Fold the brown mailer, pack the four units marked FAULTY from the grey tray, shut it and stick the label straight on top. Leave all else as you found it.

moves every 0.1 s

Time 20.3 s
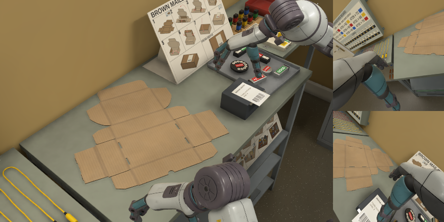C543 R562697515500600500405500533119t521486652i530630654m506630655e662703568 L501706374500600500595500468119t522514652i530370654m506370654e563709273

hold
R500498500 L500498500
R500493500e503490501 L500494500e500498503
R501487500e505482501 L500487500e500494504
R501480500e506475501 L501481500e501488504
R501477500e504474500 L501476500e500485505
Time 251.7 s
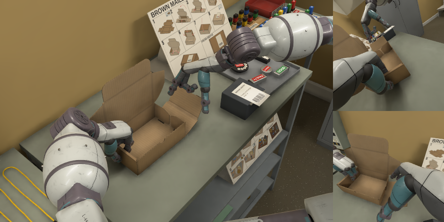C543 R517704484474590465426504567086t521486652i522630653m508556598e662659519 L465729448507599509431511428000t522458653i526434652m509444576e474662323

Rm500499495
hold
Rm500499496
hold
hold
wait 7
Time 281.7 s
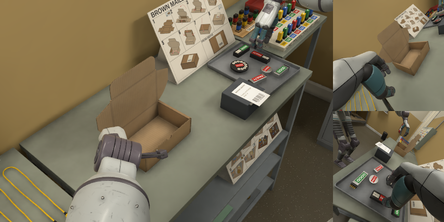C543 R600717588500600500433500425045t521525653i530591655m506590654e675647521 L468700415494598516533517407047t522476653i530409654m506409655e484640267

hold
hold
hold
R499510500
R500521501
R500531501
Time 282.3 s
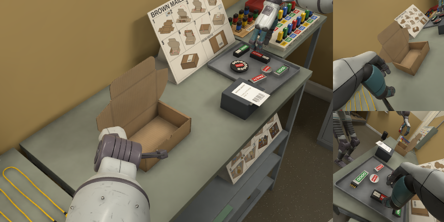C543 R600720588500600500434500425045t521525653i530591655m506590654e674648521 L468700414494598516532517407047t522476653i530409654m506409655e484640267

R501532502
R500528501
R500520500
R500510500
hold
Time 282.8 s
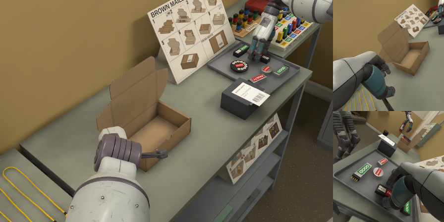C543 R601732588500600500433500425045t521525653i530591655m506590654e670654520 L468700415494598516532517407047t522476653i530409654m506409655e484640267

hold
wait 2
Rt500502500i500498500m500499500
Rt500505500i500495500m500495500
Rt500505500
Rt500505500i500495500m500495500
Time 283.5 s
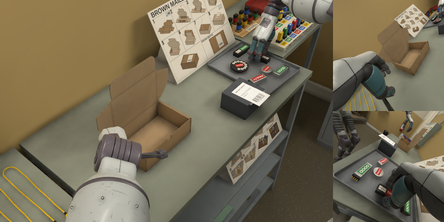C543 R601732588500600500433500425037t521529653i530586655m506586654e671654520 L468700415494598516532517407047t522476653i530409654m506409655e484640267

Rt500504500i500495500m500495500
Rt500504500i500495500m500495500
Rt500505500i500495500m500495500
Rt500505500i500495500m500495500
Rt500503499i500498499m500499499
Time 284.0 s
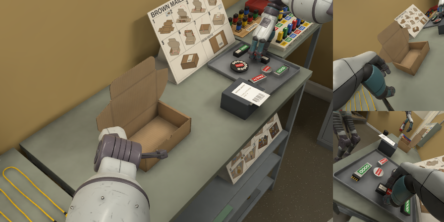C543 R601732588500600500433500425027t521533654i530580655m506580655e671654520 L468700415494598516532517407047t522476653i530409654m506409655e484640267

Rt501509497i500495498m500498498
Rt501516495i500491497m500496498
Rt501518495i500489497m500495498
R500497499
R500488499m501494498
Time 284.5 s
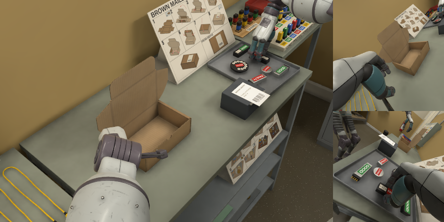C543 R601732588500600500434500425025t521535653i530580654m505580654e671653520 L468700415494598516532517407047t522476653i530409654m506409655e484640267

R500475499e509486502
R498459498t502516496e512480502
R493450492e515479502
R479458477e516485500
R465475463e514492499
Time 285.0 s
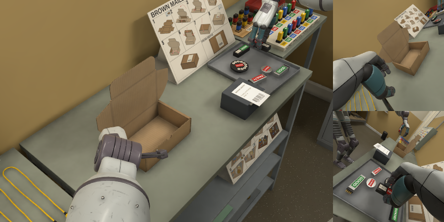C543 R595713582500600501433501425025t521535653i530580654m506580654e677646521 L468700415494598516532517407047t522476653i530409654m506408655e484640267

R454490453e508498499
R451497450e502502500
R450500448e498503500
R451500448e493504501
R450500448e487505502
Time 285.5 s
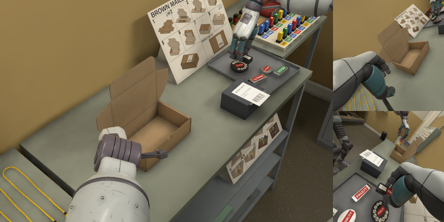C543 R572712557501600501433501425025t521535653i530580654m506580654e678646520 L468700415494598516532517407047t522476653i530409654m506408655e484640267

R450500448499499501500e483505502
R450501448e480506502
R450500448e477506502
R450500448e474506502
R450500449e470506502
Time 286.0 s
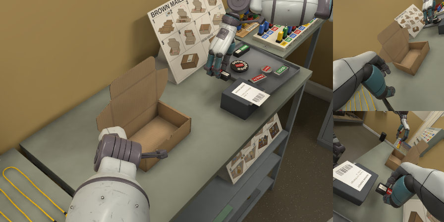C543 R547712531500600500434500425025t521535653i530580654m506580654e668648521 L468700415494598516532517407047t522476653i530409654m506408655e484640267

R451500449e467506501
R451500448e464506500
R451500448e462505499
R451501448e459506498
R451500449e456506496
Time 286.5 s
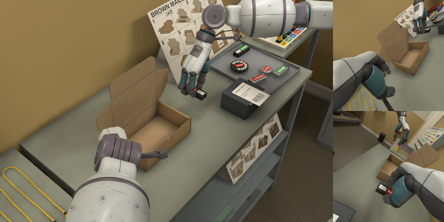C543 R522712505500600500434500425025t521535653i530580654m506580654e650651521 L468700415494598516532517407047t522476653i530409654m506408655e484640267

R451499449500499500500e454504494
R451500449e452503492
R451501449e451504490
R451500448500500501500e451504488
R452499450e450503485
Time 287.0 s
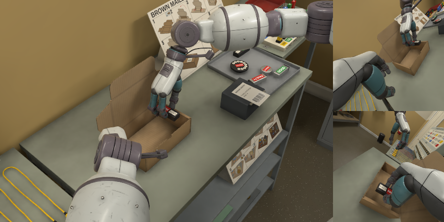C543 R498713479501600500435500424025t521535653i530580654m506580654e625653516 L468700415494598516532517407047t522476653i530409654m506408655e484640267

R457499455e454502484
R463500462e461501485
R473500472e472501488
R483500482e482500492
R492498492
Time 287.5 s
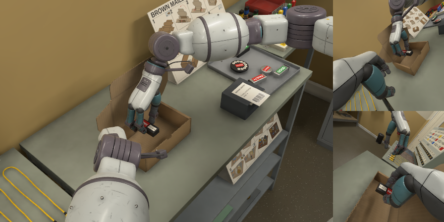C543 R483712464501600500435500424025t521535653i530580654m506580654e607653509 L468700415494598516532517407047t522476653i530409654m506408655e484640267

R498500498
hold
hold
hold
R500508500
R500518501
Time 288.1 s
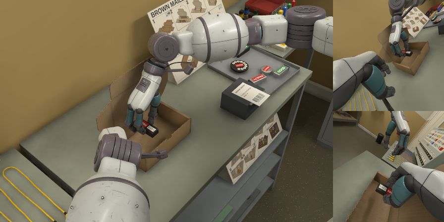C543 R483713464500600500435500424025t521535653i530580654m506580654e607653509 L468700415494598516532517407047t522476653i530409654m506408655e484640267

R501530501500499500500
R500533501
R500533501e499514496
R500528500
R500521500
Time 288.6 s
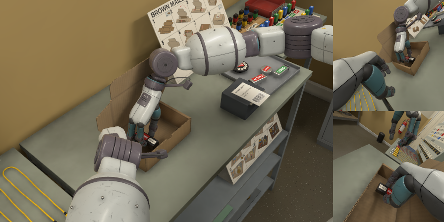C543 R483729464500600500435500424025t521535653i530580654m506580654e606661507 L468700415494598516532517407047t522476653i530409654m506408655e484640267

R500514500
hold
R500502500
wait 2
Rt502512497i500492498m500496499
R500498500t501504499i500497499m500499499
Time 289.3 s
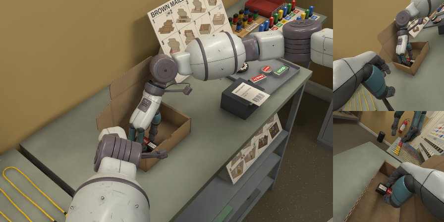C543 R483732464500600500435500424025t522534653i530580654m506580654e606663506 L468700415494598516532517407047t522476653i530409654m506408655e484640267

Rt500499500i500501500m500501500
R500495500
R500486500i500501500m500501500
R500474500t500499500i500501500m500501500
R500459500t500497500i500504500m500504500e501478507
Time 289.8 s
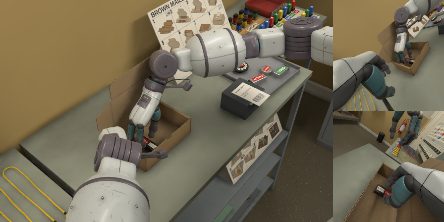C543 R483727464500600500435500424028t522533653i530582654m506582654e607661507 L468700415494598516532517407047t522476653i530409654m506408655e484640267

R503450501500501500500t500494500i500507500m500507500e503472509
R512448510500506500500e517471515
R526460520500512499500e535477520
R542479533500520499500e556483525
R552492541499526500500i500501500m500501500e570487524
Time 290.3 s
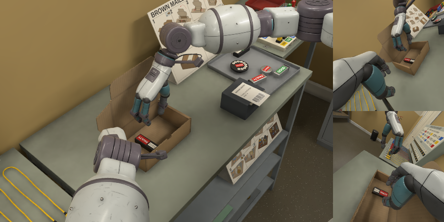C543 R492706471500600501425500434041t522527653i530589654m506589654e619649515 L468700414495598517532517407047t522476653i530409654m506408655e484640267

R558501546499529500500e578490521
R558500545500529500500e577490515
R558501544500528500500e573491509
R557501544500528500500e572490504
R557502545500529499500e569491500
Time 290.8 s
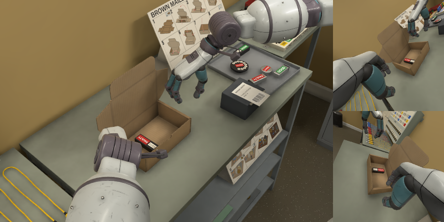C543 R520706494499600500402499478042t522527653i530589654m506589654e657644523 L468700415494598517532518407047t522476653i530409654m506408655e484640267

R557502545500529499500e565491497
R557502545500529499500e563493493
R557502545500528500500e560492490
R557500545500528500500
R557502544500529499500
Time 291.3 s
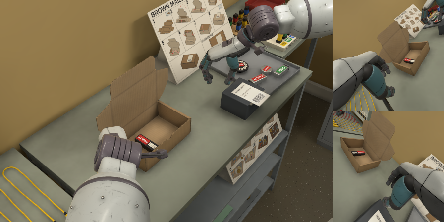C543 R549707517499600500404499527042t522527653i530589654m506589654e688640519 L468700415495598517532517407047t522476653i530408654m506408655e484640267

R557501544500529499500
R557502545500529499500
R556507544501528499500
R554513543501527499500
R547518537501524499500
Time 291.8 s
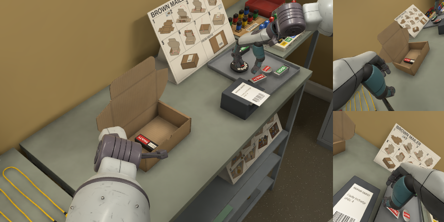C543 R577710539500600500428500570042t522527653i530589654m506589654e710636511 L468700415494598517532517407047t522476653i530408654m506408655e484640267

R538520531500520499500
R526517521500514499500
R517512514500509499500e505495498
R508505507501504500500e502496499
R503501503 L500500500
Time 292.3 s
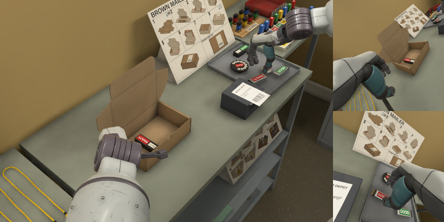C543 R590717549500600499446500584042t522527653i530589654m506589654e716635509 L468700415494598516532517407047t522476653i530408654m506408655e484640267

hold
hold
hold
R499510500
R499521500
R500531500
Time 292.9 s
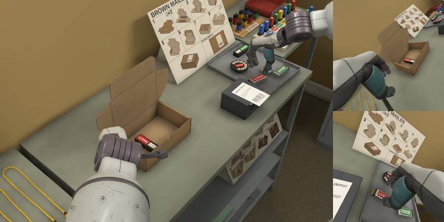C543 R590721549500600500446500584042t522527653i530589654m506589654e715636509 L468700415494598516532517407047t522476653i530408654m506408655e484640267

R500533500
R500529500
R500521499
R500510500
hold
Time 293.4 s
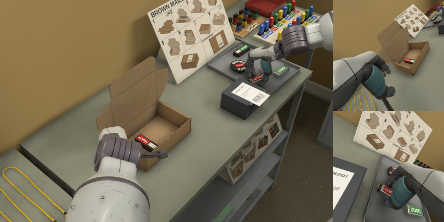C543 R590733549500600500446500584042t522527653i530589654m506589654e712639510 L468700415494598516532517407047t522476653i530408654m506408655e484640267

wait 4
R500499500
hold
hold
hold
Rt500501500i500499500m500499500
Rt500504500i500496500m500496500
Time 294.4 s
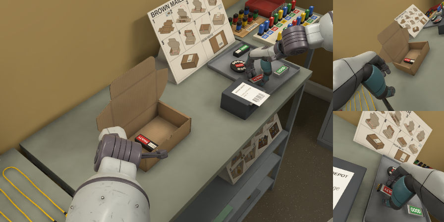C543 R590732549500600500446500584042t522527653i530589654m506589654e712639510 L468700415494598516532517407047t522476653i530408654m506408655e484640267

hold
Rt500504500i500495500m500496500
Rt500503500i500495500m500496500
Rt500503500i500495500m500496500
Rt500503500i500495500m500496500
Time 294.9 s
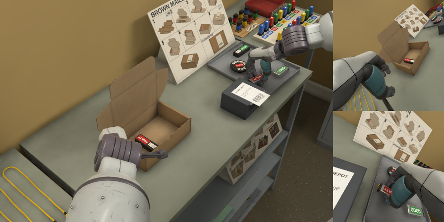C543 R590732549500600500446500584029t522533653i530581655m506583654e712639510 L468700415494598516532517407047t522476653i530408654m506408655e484640267

Rt499503500i500495500m500496500
Rt499500500i499500500m500496500
Ri500499500m500501500
Rt501506499i500495499m500500499
Rt501514497i500491498m500497499
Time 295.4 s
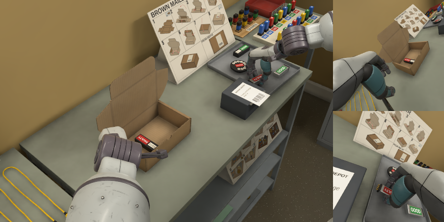C543 R590732549500600500446500584026t521533653i530579655m506580654e712639510 L468700415494598516532517407047t522476653i530408654m506408655e484640267

R500498500t502518495i500489496m500495498
R500489500
R500476500i499488496m500494498
R498460499500499500500t502516496
R494450495500497500500
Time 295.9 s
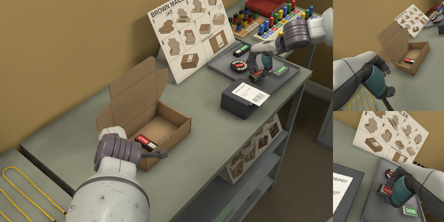C543 R590724549500600500445500584023t521535653i529578654m506579654e714637509 L468700415494598516532517407047t522476653i530408654m506408655e484640267

R480452485500489500500
R465463474500481499500e486495508
R452478465500474499500
R446489461500471500500
R444498459499470500500
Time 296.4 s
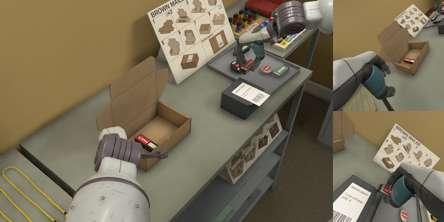C543 R572708536500600501421500562023t521535653i529578654m506579654e707636513 L468700415494598516532517407047t522476653i530408654m506408655e484640267

R444501459499470500500
R444503458499469501500e455508516
R445504458499469501500e452506515
R444503458499469501500
R444503458499470500500
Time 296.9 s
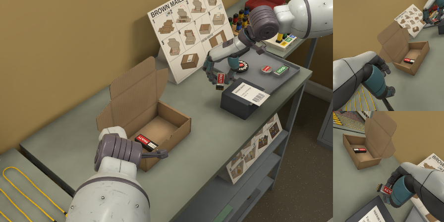C543 R545709515500600500401500513023t522535653i529578654m506579654e684640520 L468700415494598516532517407047t522476653i530408654m506408655e484640267

R444503459499470501500
R444503459500470501500e436509506
R444503459500469501500e433509502
R444502458500469500500e429510498
R445503458499470500500e428514493
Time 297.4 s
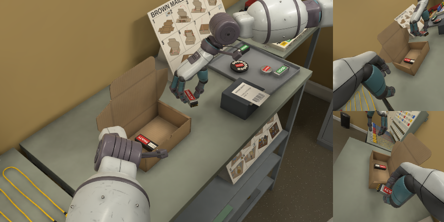C543 R517711494500600500408500462023t522535653i529578654m506579654e651646522 L468700415494598516532517407047t522476653i530408654m506408655e484640267

R446504459500470500500e427514489
R451503464500473501500e433512486
R459502469500477501500e442509485
R471500478500484501500
R481500485500490501500
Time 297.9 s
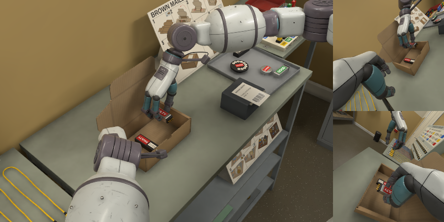C543 R495712477500600500432500427023t522535653i529578654m506579654e620651515 L468700415494598516533517407047t522476653i530408654m506408655e484640267

R491500494500495500500
R497500498
hold
hold
hold
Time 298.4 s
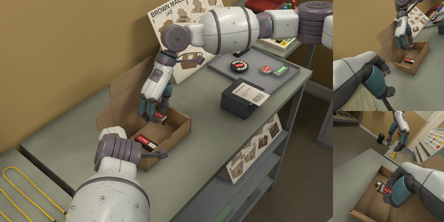C543 R492712475500600500435500424023t522535653i529578654m506579654e617652514 L468700415494598516532517407047t522476653i530408654m506408655e484640267

R500508500
R500518500
R500530499
R500533499e499514496
R500533499e499513496
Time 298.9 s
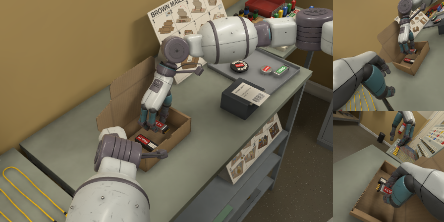C543 R492724475500600500435500424023t522535653i529578654m506579654e616657512 L468700415494598516532517407047t522476653i530408654m506408655e484640267

R500528500e499511496
R500522500
R500514501
hold
hold
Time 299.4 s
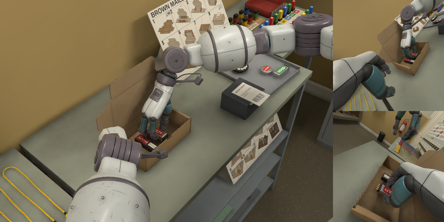C543 R492732475500600500435500424023t522535653i529578654m506579654e616661511 L468700415494598516532517407047t522476653i530408654m506408655e484640267

hold
Rt501513497i500491498m500496499
Rt500504499i500497499m500499499
R500500500t500499500i500501500m500501500
R500497500
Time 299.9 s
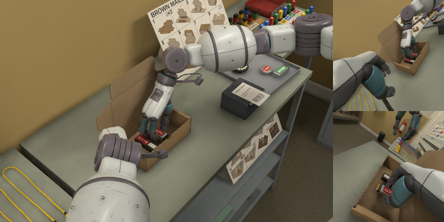C543 R492732475500600500435499424026t521533653i529579654m506579654e616661511 L468700415494598516532517407047t522476653i530408654m506408655e484640267

R500486500i500501500m500501500
R500473500t500499500i500501500m500502500
R500455500t500497500i500504500m500504500e501477507
R503447501t500493500i500508500m500508501e503472509
R514448511500501500500t500491500i500511500m500510501e516473512
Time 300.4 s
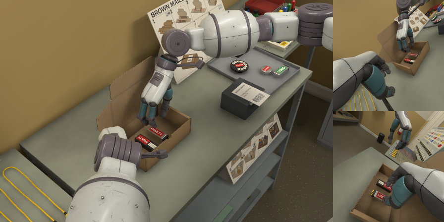C543 R493713476500600500435500424037t521529653i529586655m506586654e617653514 L468700415494598517532517407047t522476653i530408654m506408655e484640267

R529463523500502500500t500489500i500512500m500511500e532481514
R545480538500504500500t500489500i500511500m500511500e549489516
R554494545499505499500t500493500m500507500e559495514
R559501548499506499500e563497512
R558501547499505500500e563496508
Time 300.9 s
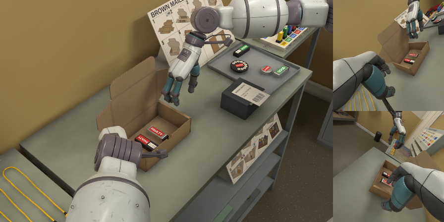C543 R517706495499600500429500429061t521517653i529598655m506598654e641647521 L468700415494598517532517407047t522476653i530408654m506408655e484640267

R559502547500505500500e561496505
R558501547500505499500e558494502
R558502547500505499500e556494499
R558502547499505499500e554494496
R558501548500505499500e552492494
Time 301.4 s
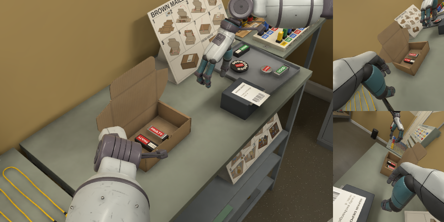C543 R546707519499600500424499435061t521517653i529598655m506598654e671645522 L468700415494598517532518407047t522476653i530408654m506408655e484640267

R559502547500506499500e549492493
R558503547500506499500e545491492
R558504547500505500500
R557506548500505500500
R558511547500505499500
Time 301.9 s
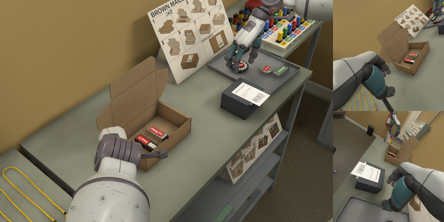C543 R575709543499600500418499443061t521517653i529599655m506598654e693641517 L468700415494598517532517407047t522476653i530408654m506408655e484640267

R557513547500505499500e529494490
R555514545500505499500e526494490
R550514540500505500500e519495493
R542513534500504499500
R531509525501503499500
